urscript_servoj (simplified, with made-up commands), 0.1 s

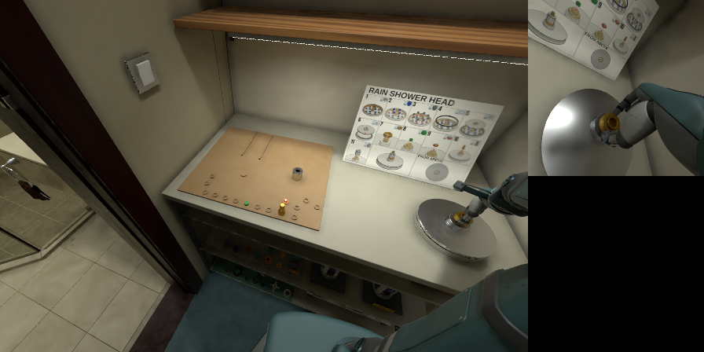R joints 36 7 115 21 0, 480 -289 80, 0 0 -100, 81 -59 0, 23, tips 15 21 124, 15 73 126, 6 44 63. Torso joints 478. Base. Camera 18 192 581, 68 17 -72, 24 -97 0
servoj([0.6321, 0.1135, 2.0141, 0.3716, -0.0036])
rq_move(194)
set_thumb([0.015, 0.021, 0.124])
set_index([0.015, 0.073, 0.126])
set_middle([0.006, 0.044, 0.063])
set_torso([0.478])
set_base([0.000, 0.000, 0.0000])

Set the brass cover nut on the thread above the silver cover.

servoj([0.6313, 0.1131, 2.0139, 0.3723, -0.0030])
rq_move(182)
set_thumb([0.015, 0.017, 0.124])
set_index([0.015, 0.077, 0.126])
set_middle([0.006, 0.044, 0.062])
